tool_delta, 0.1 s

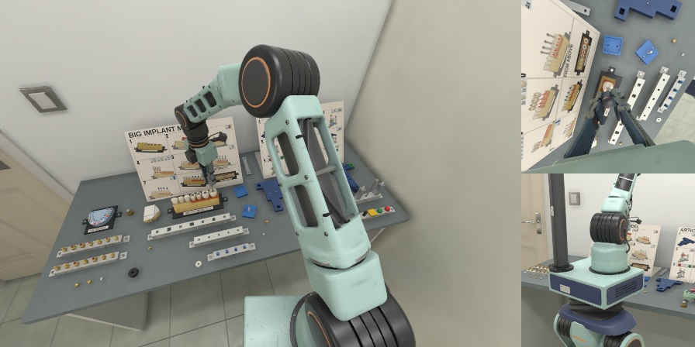R -193 593 505, 0 100 0, 75 0 -66, 17. Base. Camera 741, 0 74 67, 100 0 0

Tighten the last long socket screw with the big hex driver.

R500500501500500500484 B500500500
